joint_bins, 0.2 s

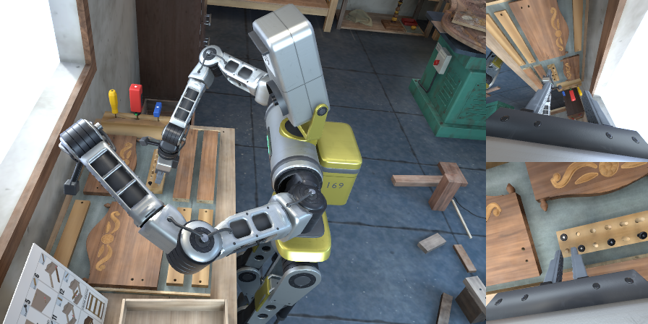R joints 92 46 -125 109 -117 54 -103, 434 -215 75, 24 -1 -97, -3 -100 1, 17. L joints 102 38 -72 72 -65 89 -74, 533 132 458, 11 -57 -81, 88 -32 35, 60. Torso joints 467. Base. Camera 282 883 1166, -9 -74 -67, -99 2 11

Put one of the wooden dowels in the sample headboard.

121 126 128 125 121 124 132 39 129 127 128 127 128 129 128 140 126 128 128 128
